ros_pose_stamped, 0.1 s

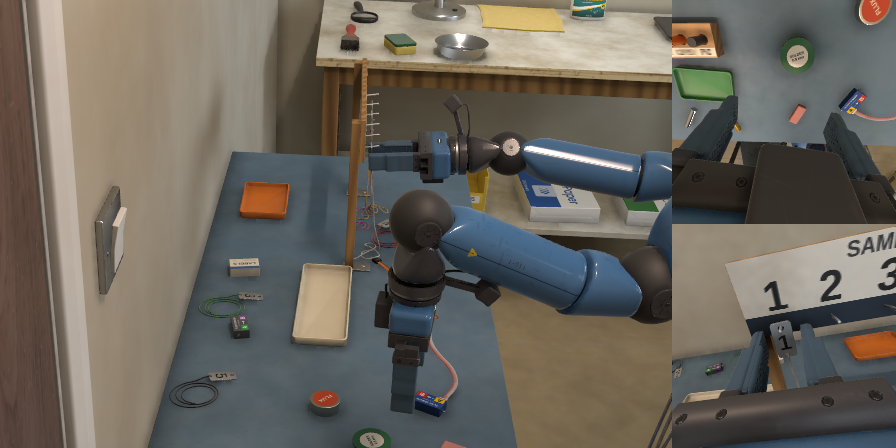R 648 -171 1003, 98 16 -7, 16 -99 0, 36. L 520 369 941, 0 0 -100, 0 -100 0, 94. Base. Camera 431 1511 1737, 15 -88 -45, -98 -18 4
right_pose: {position: {x: 0.6483, y: -0.1706, z: 1.0030}, orientation: {x: -0.731, y: -0.059, z: -0.678, w: 0.056}}
right_gripper: {position: 0.0355}
left_pose: {position: {x: 0.5203, y: 0.3693, z: 0.9406}, orientation: {x: -1.000, y: 0.000, z: 0.000, w: 0.000}}
left_gripper: {position: 0.0940}
base: {forward: 0.0000, left: 0.0000, turn_left: 0.000}

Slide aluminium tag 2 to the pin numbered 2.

right_pose: {position: {x: 0.6385, y: -0.1721, z: 1.0036}, orientation: {x: -0.731, y: -0.059, z: -0.678, w: 0.056}}
left_pose: {position: {x: 0.5205, y: 0.3694, z: 0.9405}, orientation: {x: -1.000, y: 0.000, z: 0.000, w: 0.000}}
